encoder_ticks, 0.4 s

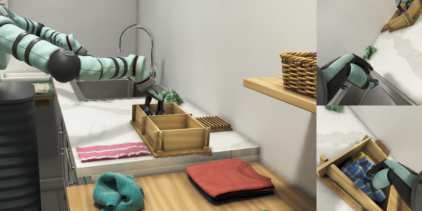R joints 51 52 -50 79 75 -77 61, 571 -287 59, -17 1 -99, 98 -5 -17, 2, tips 13 37 102, 18 50 104, 4 52 104. L joints 47 68 -59 128 47 -65 80, 450 180 124, 20 -7 -98, -92 34 -21, 27, tips 12 -19 105, 18 -58 105, 3 -58 105. Torso joints 362. Base. Camera 167 -1450 443, 33 90 -27, 94 -34 3
2634,2635,1474,2952,2900,1175,2746,2,13,37,102,18,50,104,4,52,104,2579,2826,1376,3500,2579,1308,2962,27,12,-19,105,18,-58,105,3,-58,105,362,0,0,2048

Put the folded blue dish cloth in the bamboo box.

2634,2635,1474,2952,2900,1174,2746,18,13,24,104,18,55,105,4,54,105,2580,2826,1376,3499,2580,1308,2962,26,12,-20,105,18,-59,105,3,-59,105,362,0,0,2048
